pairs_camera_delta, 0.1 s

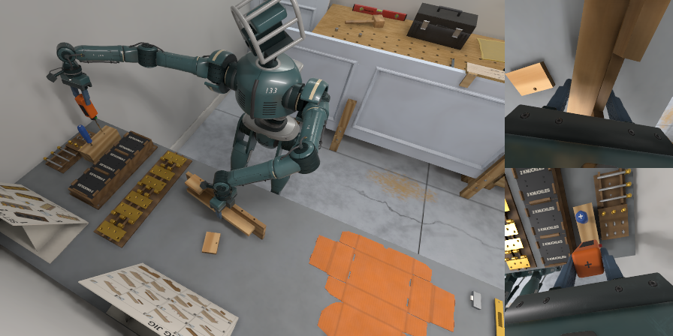R -747 -298 1194, -10 73 67, -92 -33 21, 42. L -115 176 1126, -4 62 78, 60 -61 51, 58. Base. Camera 1067, 2 -60 -80

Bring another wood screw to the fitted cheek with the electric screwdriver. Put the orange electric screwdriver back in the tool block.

R: position x=+4 y=+5 z=+3 rotation rx=-0.1 ry=+0.1 rz=+0.0 grip=-10 | L: position x=+1 y=+2 z=+4 rotation rx=-0.5 ry=+0.2 rz=-0.1 grip=-40
